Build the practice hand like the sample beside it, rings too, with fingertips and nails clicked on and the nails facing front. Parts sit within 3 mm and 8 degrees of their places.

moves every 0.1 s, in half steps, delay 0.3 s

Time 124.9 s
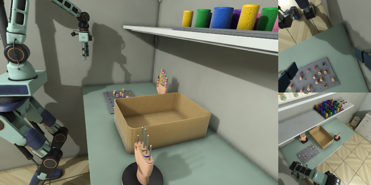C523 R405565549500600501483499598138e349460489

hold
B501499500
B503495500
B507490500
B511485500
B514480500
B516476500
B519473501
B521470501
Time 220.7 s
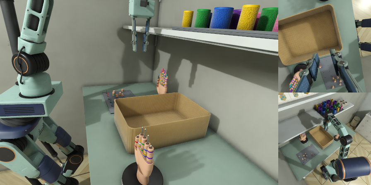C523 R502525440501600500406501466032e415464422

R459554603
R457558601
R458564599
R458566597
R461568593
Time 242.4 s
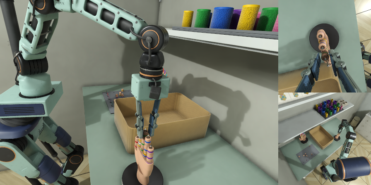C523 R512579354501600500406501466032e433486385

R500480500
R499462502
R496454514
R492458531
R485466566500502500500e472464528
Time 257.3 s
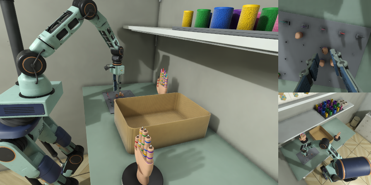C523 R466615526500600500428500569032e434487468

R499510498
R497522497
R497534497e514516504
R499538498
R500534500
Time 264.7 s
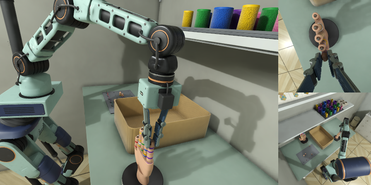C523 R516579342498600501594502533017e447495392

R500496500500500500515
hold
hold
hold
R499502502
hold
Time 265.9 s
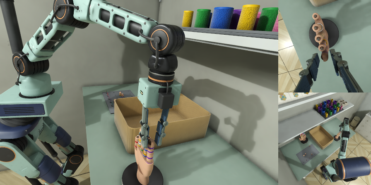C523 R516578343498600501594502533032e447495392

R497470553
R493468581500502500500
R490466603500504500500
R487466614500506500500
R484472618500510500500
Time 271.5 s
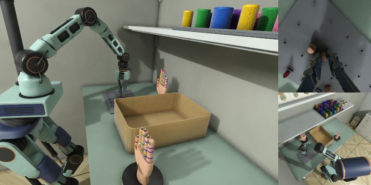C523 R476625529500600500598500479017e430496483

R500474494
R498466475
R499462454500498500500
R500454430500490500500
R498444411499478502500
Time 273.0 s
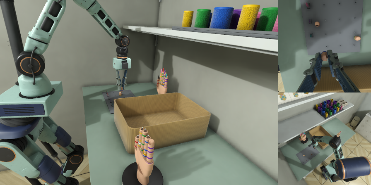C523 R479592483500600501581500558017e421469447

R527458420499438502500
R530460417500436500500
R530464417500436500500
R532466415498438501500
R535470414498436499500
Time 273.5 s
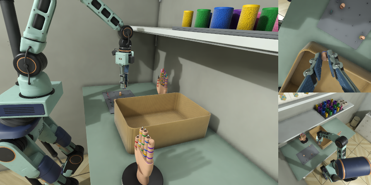C523 R485580461500600501535499594017e415464435

R533476413500436500500
R531480411500436500500e511504464
R532482409498436499500
R530484409500436500500
R527488410500436500500
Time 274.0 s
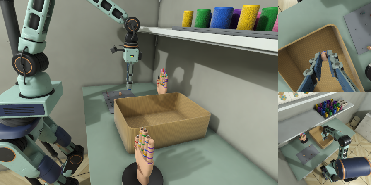C523 R494571437500600501476499597017e415464427

R528490408498438499500
R527492406498436499500
R524494407500436500500
R522496407500436500500
R522498407500436500500
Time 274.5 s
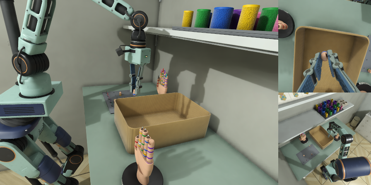C523 R503568412500600501425500567017e420466417

R521500404500436500500
R519500404501438498500
R517500403501438498500
R516502397500440500500
R518504389498446499500
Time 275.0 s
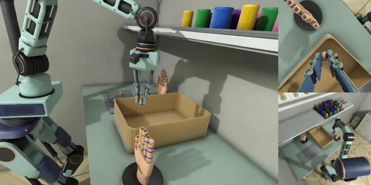C523 R509567383500600501400500506017e427473402

R516508392498464499500
R511508402500480500500
R508510428
R506510454
R503506480
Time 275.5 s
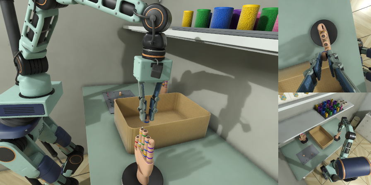C523 R513568357499600501405500468017e432482389

hold
R500500500498500499500
hold
hold
R500508500
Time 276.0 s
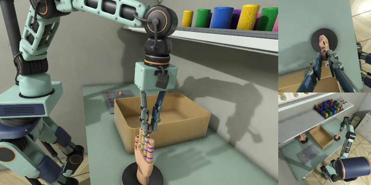C523 R514569348499600501406500466017e435489384

R502516501500498500500
R502518501
R499518502
R499518502
R500524500
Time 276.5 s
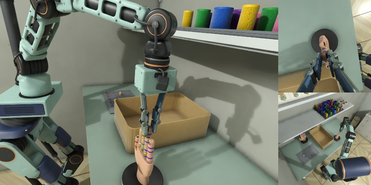C523 R514572348499600500406500465017e435489384

R502530501
R502532501
hold
R502528501
hold
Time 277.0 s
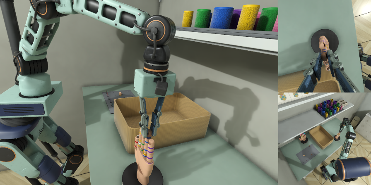C523 R514574348500600500406500465017e436489383

hold
R499512502
R499500502
R499496502
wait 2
R500500500
hold
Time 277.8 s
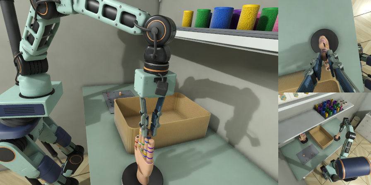C523 R514574348500600500406500465017e435489384

hold
hold
R499500502500500500515
hold
hold
R501500498
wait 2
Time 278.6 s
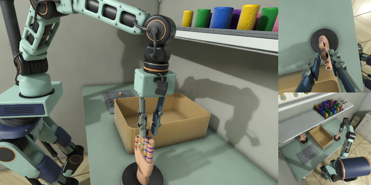C523 R514574348499600500406500465032e435489384

hold
R499480502
R499458504
R502440515
R507430531
R509426560499496502500
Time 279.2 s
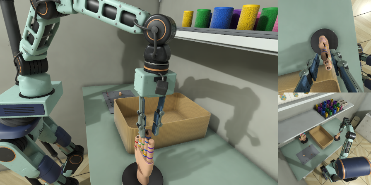C523 R514571348499600500406500465032e435488384

R509428585499490502500
R506434603500482500500
R501446608502478501500
R496458613502474501500
R490470617500472500500
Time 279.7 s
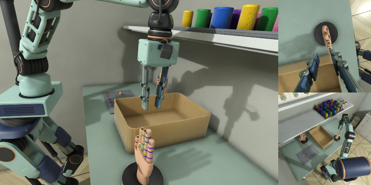C523 R516554361499600500408499461032e434483391

R483480622500472500500
R479490623502472501500
R475504620502472501500
R471514619502472501500
R466524615502472501500
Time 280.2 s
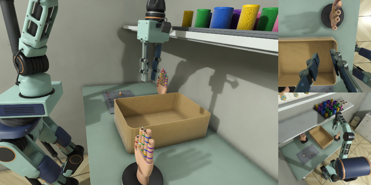C523 R513543396500600499421499438032e425471406

R463534612502474501500
R462544608500474500500
R462552606500472500500
R464558600502472501500
R463564596502472501500
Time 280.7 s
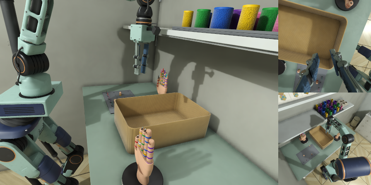C523 R504549428500600500440500420032e418466416

R465570594502472501500
R468576593502472501500
R473582590502472501500
R478584585502472499500
R485588583501474498500
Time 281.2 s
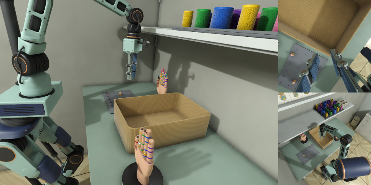C523 R494567455500600500463499407032e420466422

R493590583500472500500
R506590582502472501500
R519590579502474499500
R534586575502476499500
R551582575502480499500
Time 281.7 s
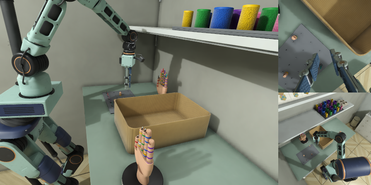C523 R489589476499600499487499401032e432473428

R564566562501488498500
R567550553501494498500
R557534535
R541522519
R521508507
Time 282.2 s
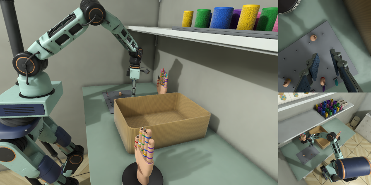C523 R501613498499600499507499400032e455497443

hold
hold
hold
hold
R502508499
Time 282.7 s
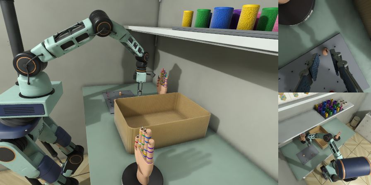C523 R508617502500600500508500400032e458502445

R504518499
R502528499500498500500
R502532499
R500528500
R500520500
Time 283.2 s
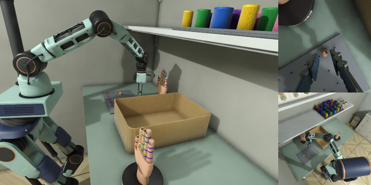C523 R509619502500600500508500400032e459504446

R500508500
hold
hold
R500500500500500500468
hold
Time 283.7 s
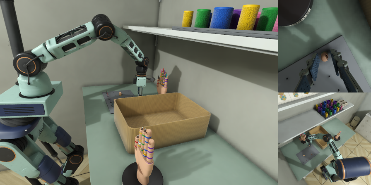C523 R509625502500600500508500400032e460507446

hold
hold
hold
hold
hold
hold
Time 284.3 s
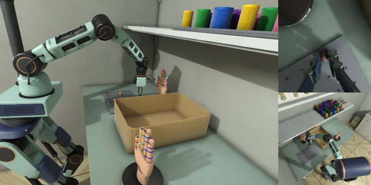C523 R509625502500600500508500400018e460507446

R498486499
R495476497
R476476488
R455480476500502500500
R431472462500506500500
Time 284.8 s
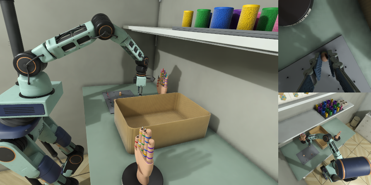C523 R509623502500600500508500400018e460506446

R418458448499510502500
R425438437499518502500
R439420433499524502500
R460408432499530504500
R481402431499532504500
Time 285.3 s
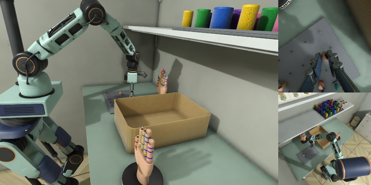C523 R491612490501600500500500400018e447486437

R500398430499534502500
R510398428499534502500
R523404427499532502500
R532408426499532502500
R538412419499534502500
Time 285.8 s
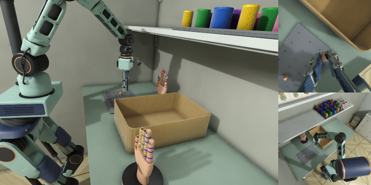C523 R486588472501600501473501404018e430471427

R539418415498534501500
R543424412498532501500
R544432408500532500500
R542442401500532500500
R542448395500534500500
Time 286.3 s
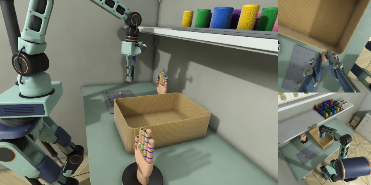C523 R496562448500600500443500418018e417465420

R541460389498534499500
R537470388498532499500
R532480386498532499500
R529488381498532499500
R525500378500532500500
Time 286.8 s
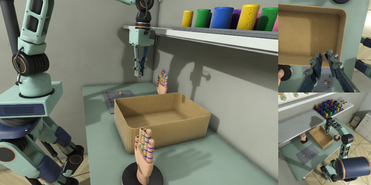C523 R507549419500600501420500440018e420467414

R519510379500532500500
R513520379498534499500
R508528382498532499500
R503538385498528499500
R496548387498524499500
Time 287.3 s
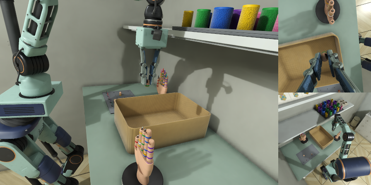C523 R514550386500600501406500467018e428474403

R493552401498516499500
R492552417498508499500
R494546445
R496536468
R499518489
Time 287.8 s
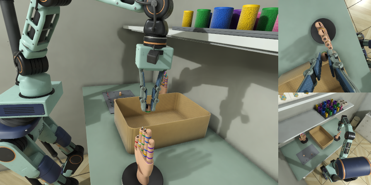C523 R513563358499600501401499486018e433482391

hold
R499500502501500498500
hold
hold
R498508499
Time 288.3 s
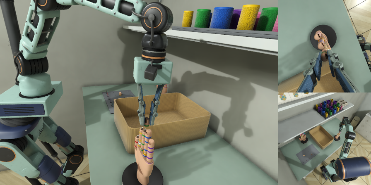C523 R512568354500600500401500486018e433483389

R497518497502500499500
R499520498
R500518500
R499518502
R499522502
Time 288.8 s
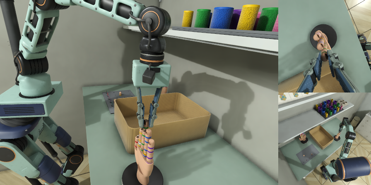C523 R512570353501600501401501486018e433483389

R500528500
R500532500
R500526500
hold
hold
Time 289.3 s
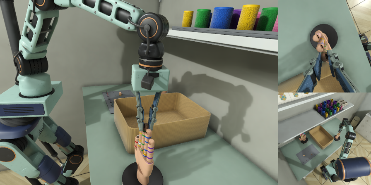C523 R512573354502600501401502486018e433484388

R500510500
R500498500
R500496500
hold
hold
R500494500500500500515
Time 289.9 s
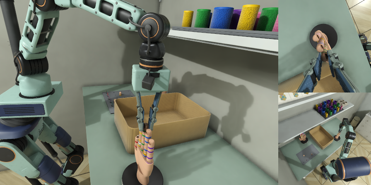C523 R512573354501600501401501486018e433484388

hold
hold
R500502500
hold
hold
hold
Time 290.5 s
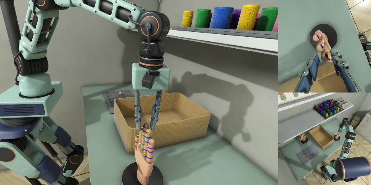C523 R512572354501600501401501486033e433484388

R500482500
R499466502
R496466514
R492478529
R485490558
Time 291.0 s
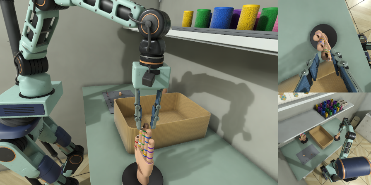C523 R512568354501600501401501486033e432483389

R477498587
R472502608
R471506619502498501500
R470510622
R470512622503498503500
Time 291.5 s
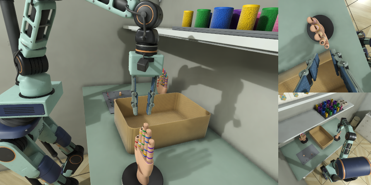C523 R507566372501600501401501486033e425474398

R470514624
R472516623504498501500
R473518621504498501500
R472518623506498502500
R475520622e490494522
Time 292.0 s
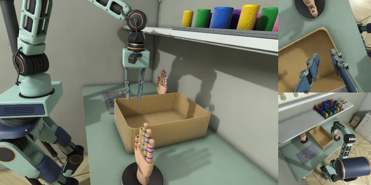C523 R499569406500600503401501484033e417466411

R474522623504498501500
R473524621504498501500
R475526620504498501500
R475528620504498501500
R475530622504498501500
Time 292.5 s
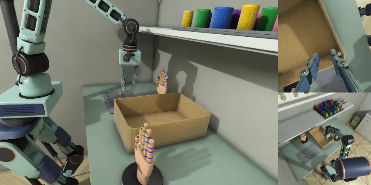C523 R491575440500600506402501483033e415464419

R475530622504498501500
R475532620506498502500
R478536618506498500500
R478538616504498499500
R478540616504498501500
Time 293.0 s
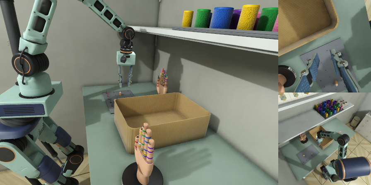C523 R484583473498600509402500481033e422467428

R478542616504498501500
R479544614504498499500
R479548614504498499500
R479554614
R480558610504498499500
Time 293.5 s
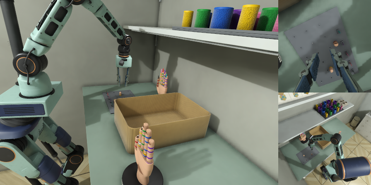C523 R478595506497599511402500479033e433475442

R483560597
R485560583
R490552555
R495538528
R500518508
